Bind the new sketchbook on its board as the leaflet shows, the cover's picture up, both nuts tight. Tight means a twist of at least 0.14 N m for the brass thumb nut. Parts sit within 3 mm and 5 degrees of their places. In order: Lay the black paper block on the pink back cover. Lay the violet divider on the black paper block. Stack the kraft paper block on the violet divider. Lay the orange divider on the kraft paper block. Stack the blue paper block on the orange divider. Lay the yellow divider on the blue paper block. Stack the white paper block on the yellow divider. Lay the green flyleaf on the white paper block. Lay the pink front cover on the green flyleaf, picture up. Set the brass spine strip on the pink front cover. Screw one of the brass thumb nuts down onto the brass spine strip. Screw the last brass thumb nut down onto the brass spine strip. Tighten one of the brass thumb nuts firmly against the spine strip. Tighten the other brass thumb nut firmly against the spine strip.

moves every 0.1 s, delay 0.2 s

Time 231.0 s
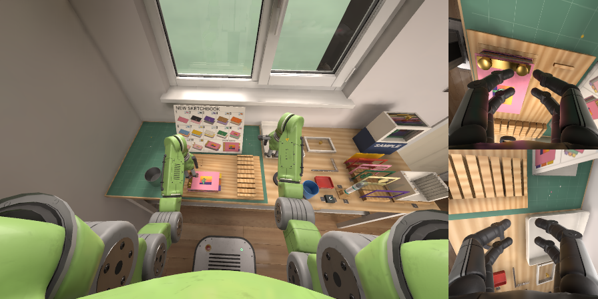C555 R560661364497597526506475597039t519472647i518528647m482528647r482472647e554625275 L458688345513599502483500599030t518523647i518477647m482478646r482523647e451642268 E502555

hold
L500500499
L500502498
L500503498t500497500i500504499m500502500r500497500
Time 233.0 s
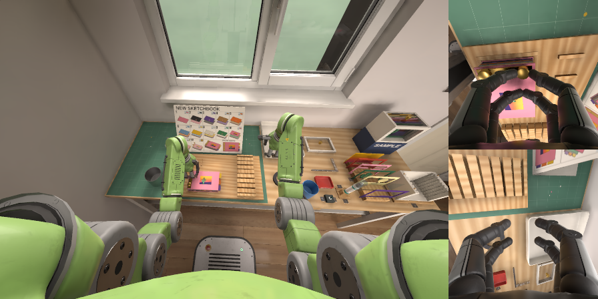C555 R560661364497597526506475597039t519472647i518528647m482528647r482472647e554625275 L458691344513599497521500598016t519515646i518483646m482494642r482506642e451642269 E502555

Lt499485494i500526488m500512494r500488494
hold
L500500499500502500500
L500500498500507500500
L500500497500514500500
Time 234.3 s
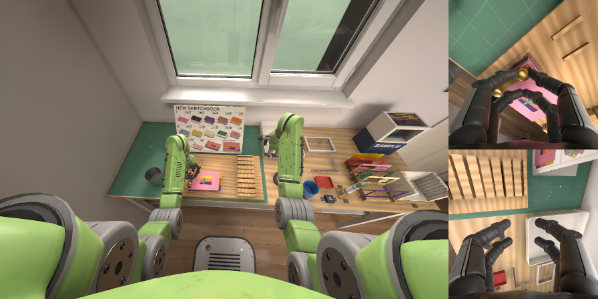C555 R560661364497597526506475597039t519472647i518528647m482528647r482472647e554625275 L457691342511599491568499574015t519515646i518484646m482494642r482506642e452640271 E502555

Lt499489495i501520491m500509495r500490495
Lt500496499i500507498m500503499r500497499
Lt500501500i500499500m500499500r500501500
Lt500501500i500499500m500499500r500501500
Lt500502500i500499500m500498500r500502500
Lt500502500i500499500m500498500r500502500
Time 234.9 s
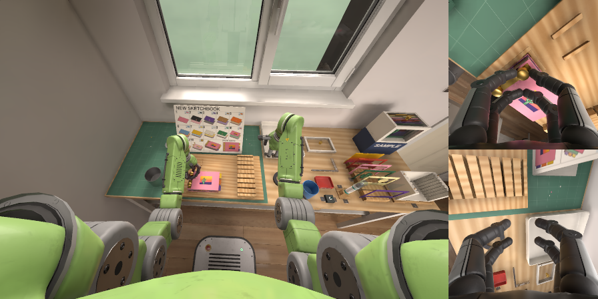C555 R560661364497597526506475597039t519472647i518528647m482528647r482472647e554625275 L457691342510599491568500573019t520517646i518481646m482493642r482507643e451640271 E502555

Lt499505500i500496500m500493501r500508501
Li500494500m500490503r500511503
Li500494500m500489503r500511503
Lt500502500i500497500m500492502r500508502
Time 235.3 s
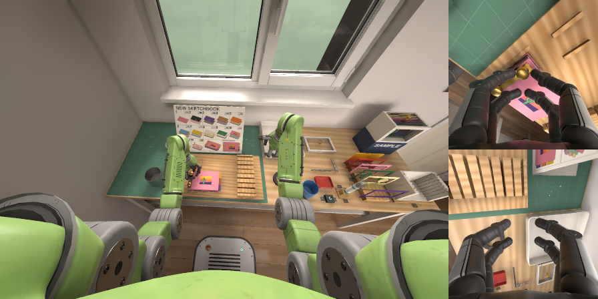C555 R560661364497597526506475597039t519472647i518528647m482528647r482472647e554625275 L457691342511599491568500573026t519520646i518479646m482488643r482512643e451640271 E502555

Li500501500m500495501r500505501
L500496499500498500500m500497501r500503501
L500493498500493500500
L500490493500485500500
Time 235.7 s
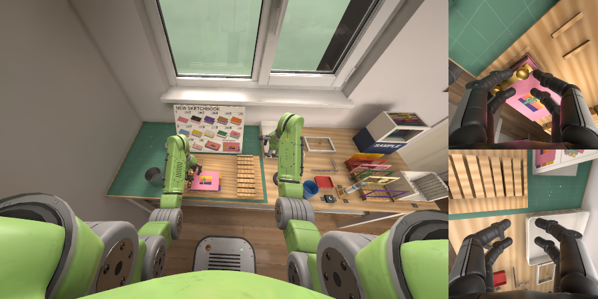C555 R560661364497597526506475597039t519472647i518528647m482528647r482472647e554625275 L457691342511599491567500574031t519523646i518476646m482478646r482522646e451640271 E502555

L500490487500476500500
L500493479500467500500
L499497474500462500500
L499500474500461500500m500499500
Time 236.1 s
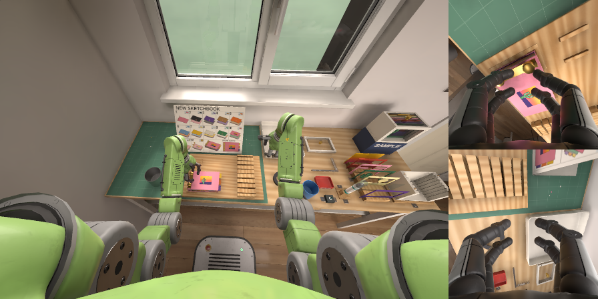C555 R560661364497597525506475597039t519472647i518528647m482528647r482472647e554625275 L457687337513599495541499591031t519523646i518477646m482478646r482523647e451642265 E502555

L499502480500463500500
L499503488499471500500
L499502495499481499500
L499501499500491500500
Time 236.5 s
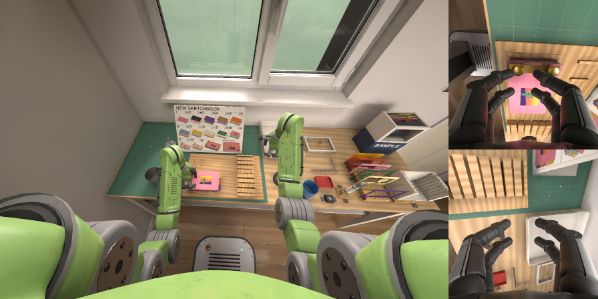C555 R560661364497597526506475597039t519472647i518528647m482528647r482472647e554625276 L457688330514599502492499600031t519523646i518477646m482477646r482523647e451645254 E502555

L500500499500497500500
hold
L500499499
hold
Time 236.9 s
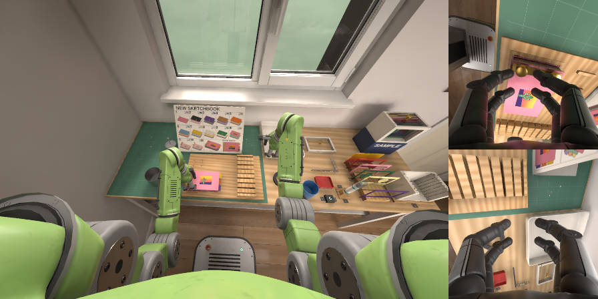C555 R560661364497597525506475597039t519472647i518528647m482528647r482472647e554625275 L457688329514599503483499599031t519523646i518477646m482477646r482523647e451645252 E502555

hold
L501501499
L501503498t500498500i500502500m500502500r500497500
L502505498t500493500i500508500m500508500r500492500
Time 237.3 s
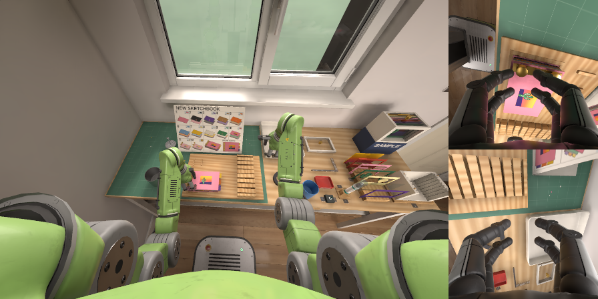C555 R560661364497597526506475597039t519472647i518528647m482528647r482472647e554625275 L457688329514599503484500599031t519523646i518477646m482477646r482523647e451645253 E502555

L502506497i500506500m500505500r500495500
L501505498t500496499i500508498m500508498r500492498
L500503498t500491496i500516494m500515494r500484494
Lt499484493i500524489m500523489r500477489
